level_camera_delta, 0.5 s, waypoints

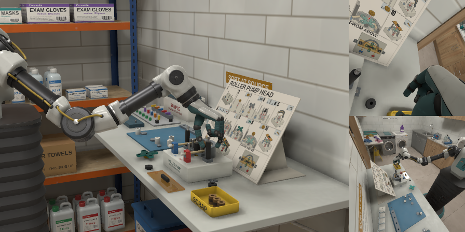R 105 407 1312, 0 99 -12, 100 -1 -1, 17, tips 15 25 124, 16 69 126, 7 44 74, -10 41 66, -22 40 60. Base. Camera 554, 0 24 97, 100 0 0

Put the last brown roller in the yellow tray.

R499482628510579497501t500500500i500499500m500500500l500500500 B500500500
